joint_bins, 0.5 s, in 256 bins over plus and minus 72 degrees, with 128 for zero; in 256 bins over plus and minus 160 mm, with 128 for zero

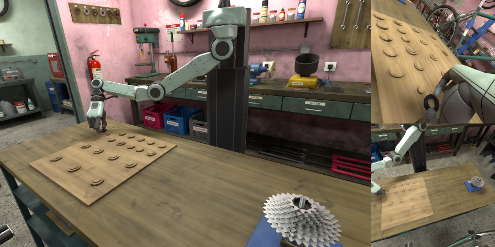R joints 74 54 49 39 -104 -87, 378 -602 26, 2 0 -100, 92 38 2, 17, tips 22 30 129, 23 80 131, 8 53 79, -13 50 70. Torso joints 525. Base. Camera 1150 226 450, -86 -36 -37, -36 93 -5

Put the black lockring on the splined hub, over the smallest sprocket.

117 118 161 133 113 147 5 128 128 128 128 128 128 128 129 127 128 129 127 128 128 128 128
